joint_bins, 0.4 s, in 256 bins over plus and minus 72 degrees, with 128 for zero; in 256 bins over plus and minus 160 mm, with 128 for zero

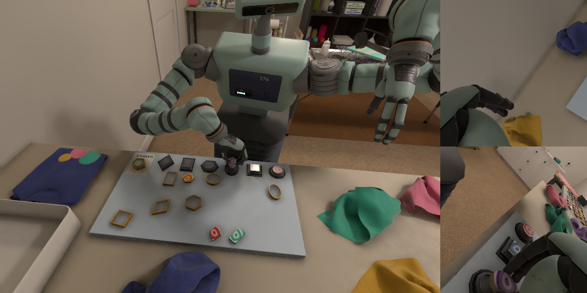R joints 69 37 -38 118 115 -101 12, 419 -3 53, 0 0 -100, -19 98 0, 21, tips 12 22 104, 17 55 105, 3 55 105. L joints 98 95 -34 117 134 -118 90, 480 292 306, 0 0 -100, -100 0 0, 81, tips 13 10 103, 18 -89 104, 3 -90 105. Torso joints 116. Base. Camera 925 90 560, -73 -20 -66, -28 96 2

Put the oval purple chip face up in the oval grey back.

125 127 127 128 126 129 124 19 128 128 128 128 128 128 128 128 128 128 128 128 128 128 128 128 255 128 128 128 128 128 128 128 128 128 128 128 128 128
